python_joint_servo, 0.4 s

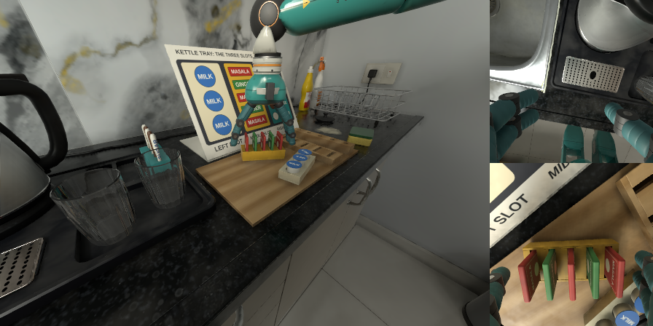R joints 74 77 -69 102 -90 79 -17, 459 -333 57, 0 0 -100, -52 -85 0, 126, tips 0 -75 146, 12 74 147, -12 74 147. L joints 133 73 -114 114 -63 72 -23, 410 208 219, 1 -1 -100, 19 -98 1, 70, tips 0 44 146, 12 -42 147, -12 -42 147. Torso joints 475. Base. Head -38 30. Camera 179 -56 213, 68 -53 -50, -62 -79 0
right.servo_j([1.290, 1.341, -1.210, 1.772, -1.576, 1.385, -0.300])
right.gripper.move(0.126)
right.move_thumb(0.000, -0.075, 0.146)
right.move_index(0.012, 0.074, 0.147)
right.move_middle(-0.012, 0.074, 0.147)
left.servo_j([2.322, 1.267, -1.982, 1.997, -1.092, 1.254, -0.403])
left.gripper.move(0.070)
left.move_thumb(0.000, 0.044, 0.146)
left.move_index(0.012, -0.042, 0.147)
left.move_middle(-0.012, -0.042, 0.147)
torso.move(0.475)
base.move(0.000, 0.000, 0.000)
head.move(-0.663, 0.524)

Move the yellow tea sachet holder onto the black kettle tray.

right.servo_j([1.272, 1.327, -1.217, 1.763, -1.595, 1.365, -0.298])
right.gripper.move(0.113)
right.move_thumb(0.000, -0.063, 0.146)
right.move_index(0.012, 0.062, 0.147)
right.move_middle(-0.012, 0.062, 0.147)
left.move_thumb(0.000, 0.045, 0.146)
left.move_index(0.012, -0.043, 0.147)
left.move_middle(-0.012, -0.043, 0.147)
head.move(-0.662, 0.523)
